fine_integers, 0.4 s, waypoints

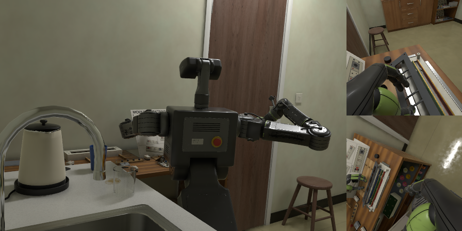R 239 -333 242, 14 95 -29, 50 -32 -81, 96, tips 15 -12 123, 21 106 124, 4 106 125, -13 107 122, -28 104 102. L 500 -48 56, -49 -18 -85, -34 94 0, 35, tips 15 -22 124, 24 -73 125, 6 -72 125, -10 -40 65, -21 -39 59. Base. Camera -1381 457 534, 96 -23 -14, -22 -97 6
23877,-33306,24223,-18527,-3953,-4952,9600,1496,-1206,12306,2110,10569,12422,395,10636,12531,-1254,10674,12161,-2815,10440,10220,50018,-4764,5641,4458,-25605,1277,3517,1540,-2222,12396,2366,-7257,12535,591,-7222,12476,-1008,-4025,6526,-2149,-3888,5922,0,0,0

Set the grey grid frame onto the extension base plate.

23860,-33289,24221,-18530,-3967,-4950,9600,1492,-1200,12307,2112,10562,12425,393,10631,12533,-1256,10666,12164,-2815,10434,10224,49531,-4807,4741,4517,-25640,1242,4027,1539,-1877,12422,2357,-7462,12533,593,-7403,12498,-1011,-4038,6636,-2135,-3899,6027,5,6,-3
